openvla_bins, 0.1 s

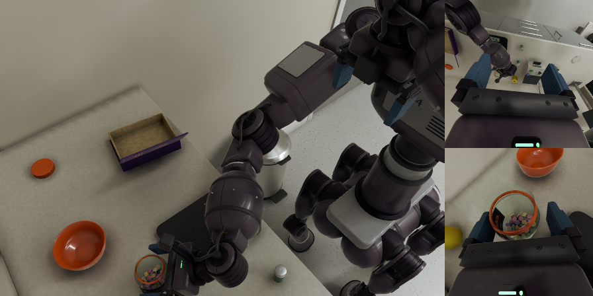R -147 268 762, -90 23 38, 5 -79 61, 94. L 233 -84 570, 0 61 79, 61 63 -48, 94. Camera 841, 0 -61 -79

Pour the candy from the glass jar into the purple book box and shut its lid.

127 129 128 128 128 128 255 128 128 128 128 128 128 255
